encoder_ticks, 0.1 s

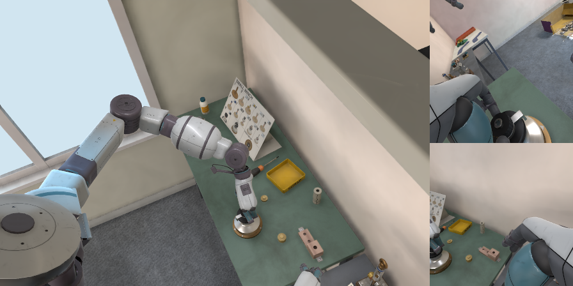R joints 48 57 -22 125 73 -70 40, 594 -194 317, -12 45 -88, 97 26 0, 119, tips 21 -14 152, 30 130 154, 6 130 155. L joints 98 53 -101 97 117 -52 -69, 632 184 106, 0 0 -100, 13 99 0, 22, tips 24 -28 133, 25 -85 135, 9 -55 92. Torso joints 513. Camera 399 -511 1438, 15 62 -77, 90 -40 -15
2594,2700,1803,3471,2883,1249,2507,119,21,-14,152,30,130,154,6,130,155,3159,2650,894,3152,3382,1457,1258,22,24,-28,133,25,-85,135,9,-55,92,513

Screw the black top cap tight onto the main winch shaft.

2594,2700,1803,3471,2883,1249,2506,119,21,-14,152,30,130,154,6,130,155,3156,2614,903,3106,3420,1353,1108,3,25,-49,126,28,-67,126,9,-54,88,513
